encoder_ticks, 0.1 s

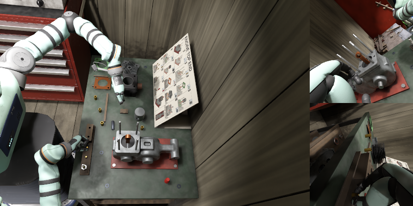R joints 44 32 -72 138 26 -93 41, 336 16 807, 54 -4 -84, 25 96 12, 0, tips 11 30 104, 14 46 105, 5 36 58. L joints 61 79 -38 118 123 -60 -4, 474 167 982, 8 -20 -98, -37 91 -21, 12, tips 14 -22 90, 15 -57 91, 5 -37 62. Torso joints 189. Base. Camera 512 -331 1797, 12 51 -85, 99 -2 13
2547,2417,1234,3621,2348,995,2514,0,11,30,104,14,46,105,5,36,58,2736,2943,1612,3389,3444,1369,2002,12,14,-22,90,15,-57,91,5,-37,62,189,0,0,2048

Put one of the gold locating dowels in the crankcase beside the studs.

2553,2414,1250,3633,2375,972,2516,0,13,36,103,15,40,103,5,36,55,2736,2944,1612,3389,3444,1369,2002,13,14,-22,91,14,-57,91,5,-37,62,189,0,0,2048
